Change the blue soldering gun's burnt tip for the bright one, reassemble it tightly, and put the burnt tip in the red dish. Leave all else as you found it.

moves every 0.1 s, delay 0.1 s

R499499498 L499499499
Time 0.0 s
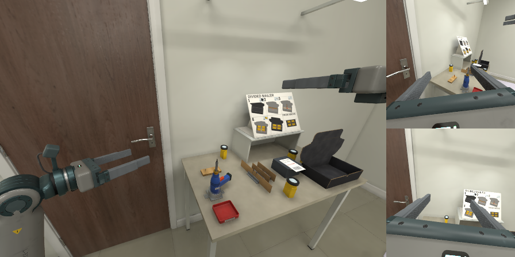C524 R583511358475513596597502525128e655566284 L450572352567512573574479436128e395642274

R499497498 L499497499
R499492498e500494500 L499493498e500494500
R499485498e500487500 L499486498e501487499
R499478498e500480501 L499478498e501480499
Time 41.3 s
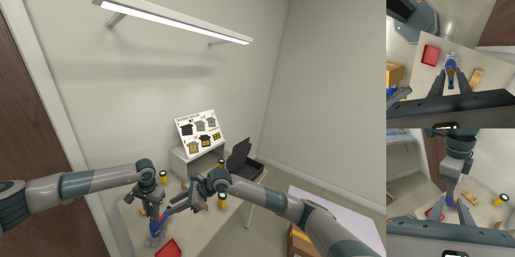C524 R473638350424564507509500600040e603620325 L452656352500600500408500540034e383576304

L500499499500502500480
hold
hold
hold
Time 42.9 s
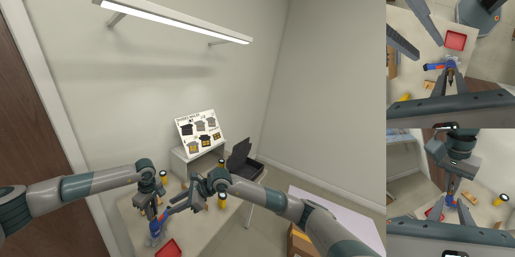C524 R473638350424564507509500600040e603620325 L452656352500600500475500403024e383581303

L500498498500433500500
L500498498500433500500
L500498498500433500500
L500498498500433500500
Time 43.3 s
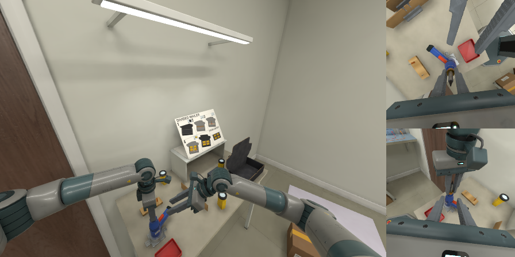C524 R473638350424564507509500600040e603620325 L452656352500600500553500415024e383584303

L500498498500433500500
L500498498500433500500
L500498498500433500500
L500498498500433500500
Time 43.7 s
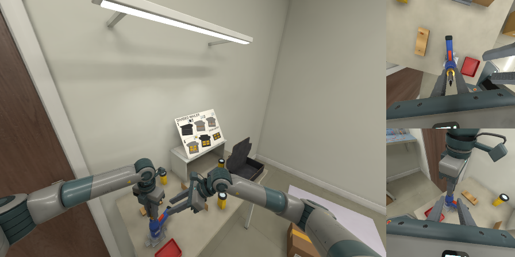C524 R473638350424564507509500600040e603620325 L452656352500600500598500480024e383587302

L500498498500433500500
L500498498500433500500e502508499
L500498498500433500500
L500498498500433500500
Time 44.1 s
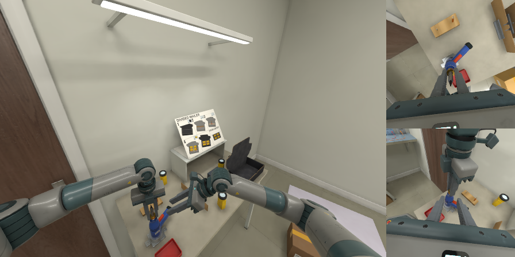C524 R473638350424564507509500600040e603620325 L452656352500600500582500557024e384590302

L500499498500433500500
L500500498500433500500
L500500498500435500500
L500499498500453500500
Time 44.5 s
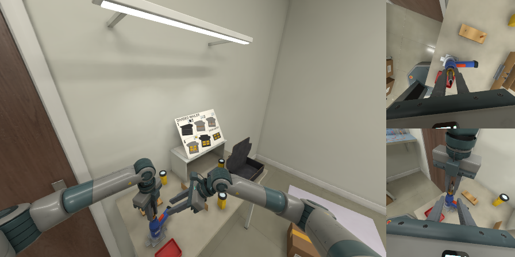C524 R473638350424564507509500600040e603620325 L452656352500600500516500599024e385595301

L500499498500475500500
hold
hold
hold
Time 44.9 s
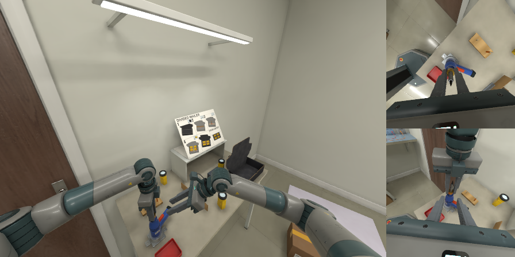C524 R473638350424564507509500600040e603620325 L452656352500600500494500600024e385596301

L500499498500500500510
hold
hold
hold
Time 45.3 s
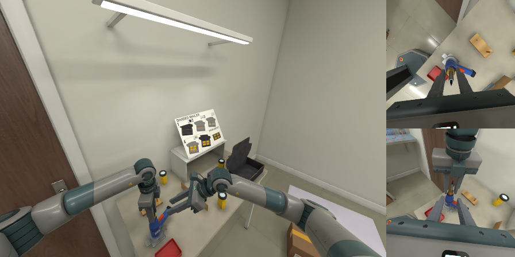C524 R473638350424564507509500600040e603620325 L452656352500600500494500600034e385596301

L500498499
L500495499
L500491499
L499488499
L499487499
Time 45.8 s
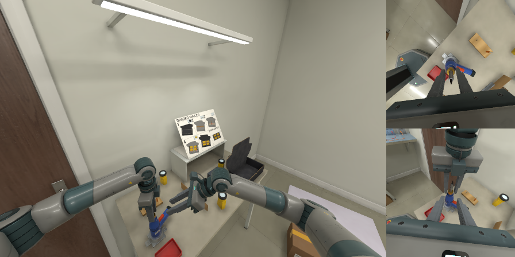C524 R473638350424564507509500600040e603620325 L452654352500600500494500600034e385595301

L499490499
hold
hold
L500499498500500500473
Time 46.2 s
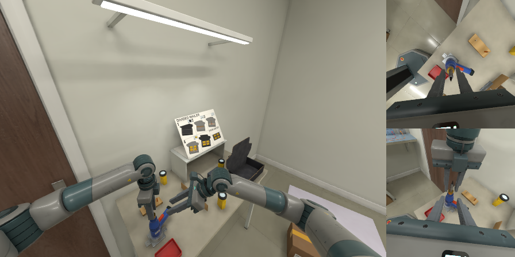C524 R473638350424564507509500600040e603620325 L452652352500600500494500600034e385594301

hold
hold
hold
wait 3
L500497498
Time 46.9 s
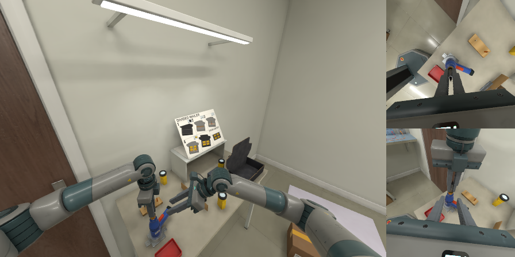C524 R473638350424564507509500600040e603620325 L452652352499600501494499600011e385594301

L500495498
L500493498
L500493498
L500493498
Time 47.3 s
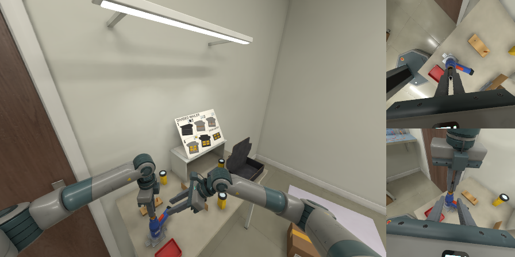C524 R473638350424564507509500600040e603620325 L452650352499600500494500600011e385593301

L500493498
hold
hold
hold
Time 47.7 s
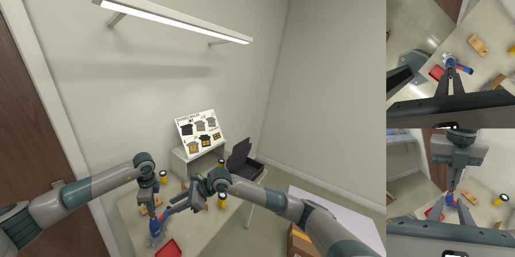C524 R473638350424564507509500600040e603620325 L452649352499600501494499600011e385592302

L500489498499504499500
L500479498499508499500
L500467498499512499500
L500461498500514500500e498468507
L499457498500517500500e495458506
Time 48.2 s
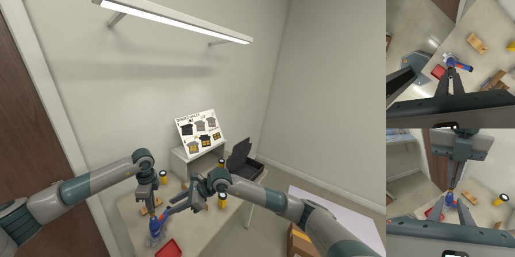C524 R473638350424564507509500600040e603620325 L453642352500600500504500600011e384586303

L499456499499519500500e496451506
L496458501500521500500e495454503
L491466503500522499500e494464500
L477488510500520499500
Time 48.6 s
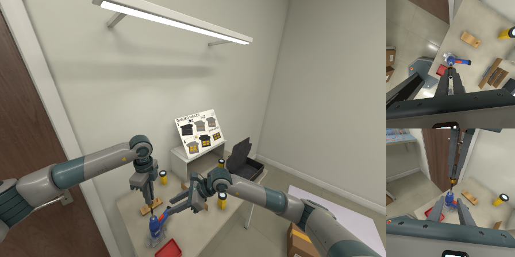C524 R473638350423564507509500600040e603620325 L452627352500600500527500596011e382570304

L463512517500518500500
L454529522500516500500
L450537524500515500500
L450538524501515500500
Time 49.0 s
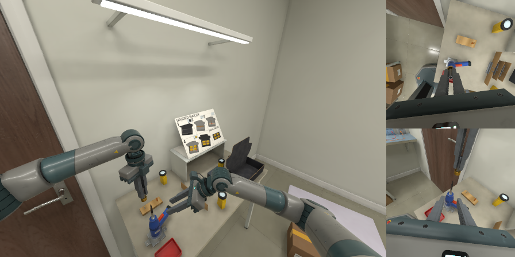C524 R473638350424564507509500600040e603620325 L440631359500600499547501588011e377572301

L451540523501516500500
L455544521501518501500
L461549518501519501500
L471553514502521500500
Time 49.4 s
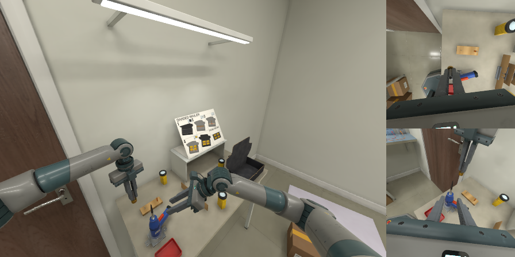C524 R473637350424564507509500600040e603620325 L424645367500600498564501577011e374579298

L481556509502523500500
L490557504501523500500
L497556501501523501500
L500551499501521500500
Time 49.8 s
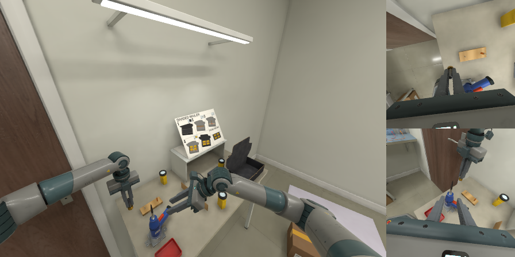C524 R473638350424564507509500600040e603620325 L417665370500600498582501557011e376589297

L500544499501519500500
L500533499501514500500
L500523499501510500500
L500511499
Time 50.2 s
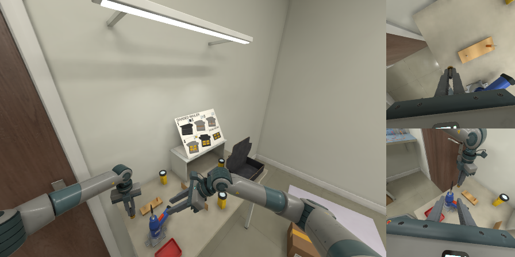C524 R473638350424564507509500600040e603620325 L417680370500600499592500538011e379595297

hold
L500500498
hold
hold
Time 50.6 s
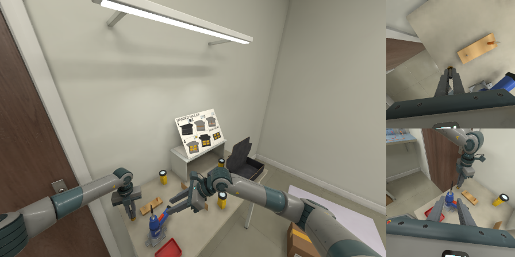C524 R473638350424564507509500600040e603620325 L417682370500600500593500536011e379596296

hold
R494499499500500500497 L500504499
R488499499 L500510499
R480500500500500499496 L500513499
R474500501500500499490 L500511499
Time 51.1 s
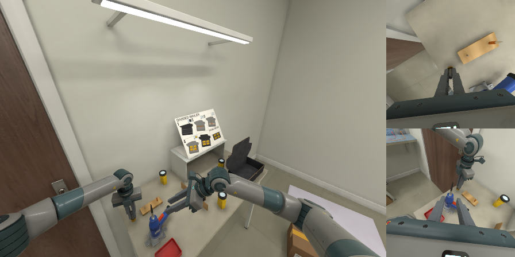C524 R470638350424564507509500600032e600621327 L417685370500600499593500536011e379597297

R469502501 L500508499
R467505501500500500497 L500506499
R469508501 L500505499
R472511501 L500504499
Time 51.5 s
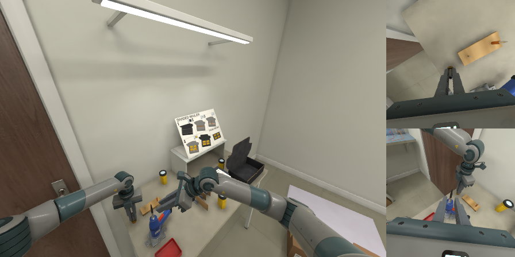C524 R459639351424565507509500600024e589624330 L417688370500600500593500536011e381599296

R477512501 L500503499
R481512500501501500497
R485511500 L500500499
R489508499
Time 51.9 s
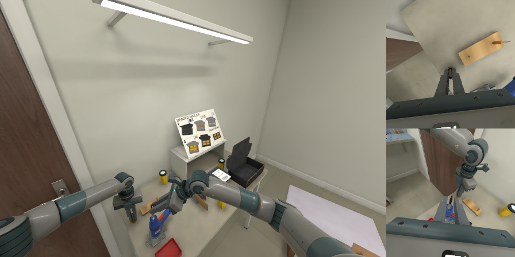C524 R452644352424565507509500600021e582627330 L417689370500600500593500536011e381599296

R494504500500500500500
hold
hold
R500499499500500500479 L500500499500500500522
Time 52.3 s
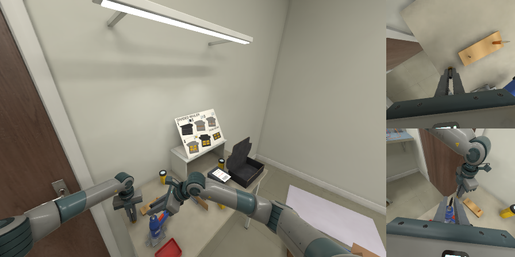C524 R450645352424565507509500600021e580628330 L417689371500600500593500536011e381599297

hold
hold
hold
hold
hold
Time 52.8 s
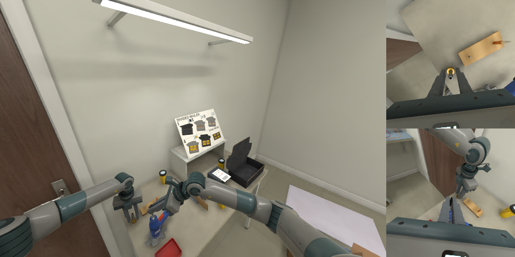C524 R450645352424565507510500600007e580628330 L417689370500600499593500536033e381599296

R500491498 L500489499
R500482498 L500477499
R500473498 L501461499501501501500
R502472497 L502453500502503501500
R515486495 L505459505506508501500
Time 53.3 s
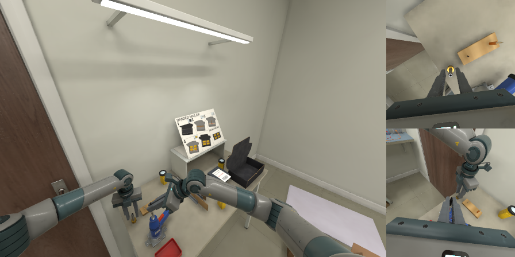C524 R450639352424565507509500600007e580624332 L417681370500600500594500535033e378594296

R531503492501500499500 L508472510510513501500
R545521490500499498500 L510483513513516501500
R552530489e553499475 L511487515514517501500
R552534489500499498500 L512488516514517501500
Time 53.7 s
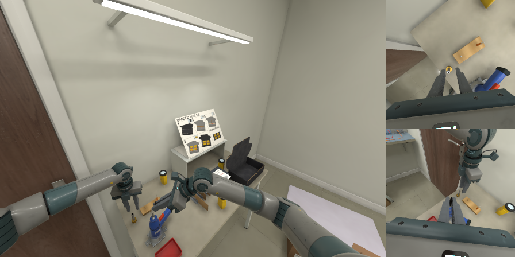C524 R461641350425566507509500600007e593624327 L420671374499599513598498520033e374590295

R548533489500499498500 L512488516515518501500
R536526491 L512490515515518500500
R524517494 L512491515515518499503
R513509496 L512492515515517498500
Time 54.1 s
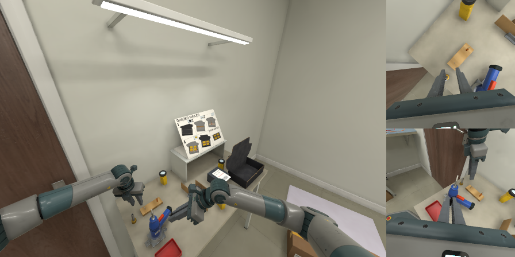C524 R475652347426567506508500600007e605625320 L423669380502596527600498501033e372590293

R508505498500499499500 L512494514515517498503
R504503498 L513495514515518497500
R502501499500500499500 L514496514515518497504
L514498514514518496500
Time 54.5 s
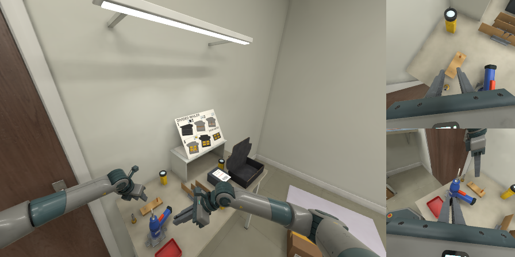C524 R479655346426567506507500600007e609624318 L428667386513589544597497477043e368593289

L514500513514517495504
L515501513514517494500e497510493
L515502512514518493505
L515503512514518493500
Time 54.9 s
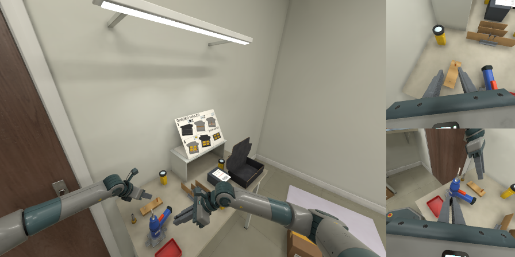C524 R479655346427568506508500600007e609624318 L434667391529580553590497456052e367597286

L514503511513517493503
L512502511512515494500
L511501509511513495500
L508500506509509497500
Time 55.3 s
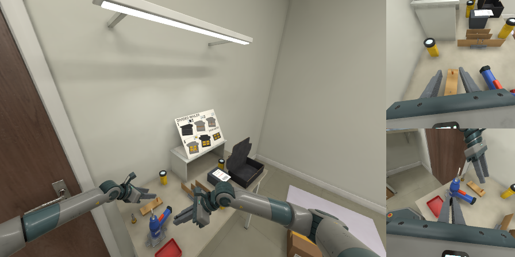C524 R479655346427568506508500600007e609624318 L438668394544570556580498440055e367600285

L505500503506506498500
L503499501
L502499500502502499500
hold
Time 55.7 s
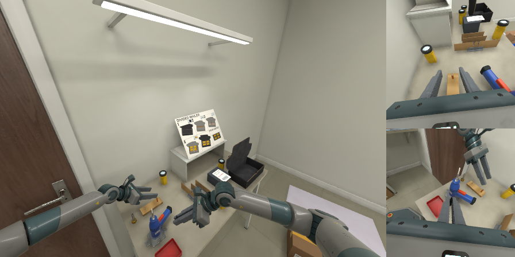C524 R479655346427568506508500600007e609624318 L440669397551564558574501433055e368603284

hold
hold
hold
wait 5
L501508499500500500487
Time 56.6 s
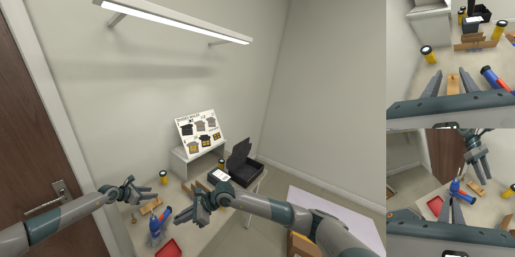C524 R479655346427568506508500600007e609624318 L440669397552563558574501433055e368604284

L501518499500500500471
L503528501
L504531503500500499496
L506530505
